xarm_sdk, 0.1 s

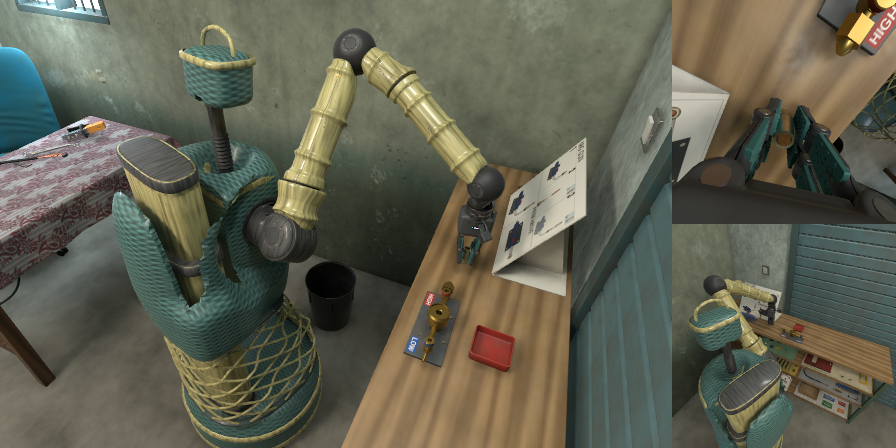R 400 -582 65, 1 1 -100, -52 86 1, 19. Base. Camera -456 -903 856, 56 53 -63, 69 -72 0
arm.set_servo_cartesian([400.4, -582.4, 65.4, 179.7, 0.7, -148.8])
arm.set_gripper_position(140)
base.move(0.0, 0.0, 0.0)

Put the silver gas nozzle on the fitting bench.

arm.set_servo_cartesian([400.1, -581.8, 56.0, 179.9, 0.6, -149.6])
arm.set_gripper_position(0)
